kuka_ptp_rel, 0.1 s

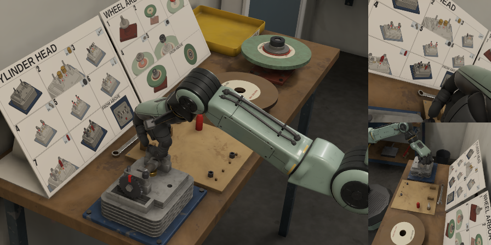R joints -21 15 95 -21 -75 31, 667 160 111, 7 -1 -100, 98 -20 7, 5, tips 22 39 129, 24 74 130, 8 53 90, -13 48 80. Torso joints 774. Camera -163 904 918, 59 -60 -55, -69 -72 5

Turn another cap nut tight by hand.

PTP_REL {A1 -0.09, A2 0.08, A3 -0.23, A4 -0.08, A5 0.09, A6 0.12}
GRIP(0.3)
SET_thumb({thumb_x 0.0, thumb_y 2.4, thumb_z 0.0})
SET_index({index_x 0.0, index_y -2.6, index_z 0.0})
